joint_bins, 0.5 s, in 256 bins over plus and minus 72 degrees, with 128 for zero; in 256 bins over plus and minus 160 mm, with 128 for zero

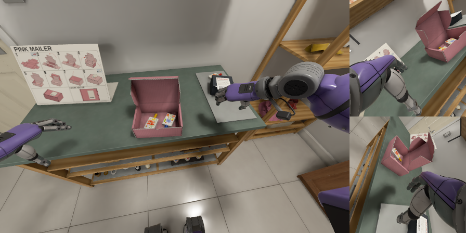R joints 49 77 -25 122 74 -49 -32, 480 -284 908, 36 -19 -91, 48 88 0, 74, tips 15 2 125, 21 91 126, 4 91 126, -13 91 122. L joints -20 60 43 132 69 -43 0, 401 340 905, 25 -8 -97, -91 32 -26, 96, tips 15 12 123, 21 -105 124, 4 -106 125, -12 -107 122. Torso joints 395. Base. Head -9 52. Camera 173 -11 1267, 61 -9 -78, -15 -99 0

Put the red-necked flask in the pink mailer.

128 128 128 128 128 128 128 198 128 128 128 128 128 128 128 128 128 128 128 128 128 128 128 128 128 128 128 255 128 128 128 128 128 128 128 128 128 128 128 128 128 127 106 135 128 128
